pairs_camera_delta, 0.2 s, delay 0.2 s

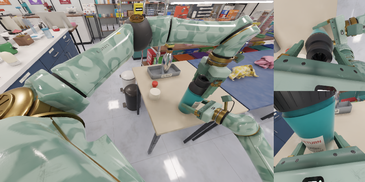R 289 59 500, -50 -36 79, 85 -39 36, 85. L 289 -19 419, 0 70 72, -6 71 -70, 99. Base. Camera 466, 0 -69 -72

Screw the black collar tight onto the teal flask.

R: position x=+0 y=+0 z=+0 rotation rx=+0.0 ry=-0.2 rz=+0.2 grip=-10 | L: position x=+0 y=-1 z=-1 rotation rx=-0.1 ry=-33.7 rz=-35.2 | base forward=+0 left=+0 turn_left=+0.0
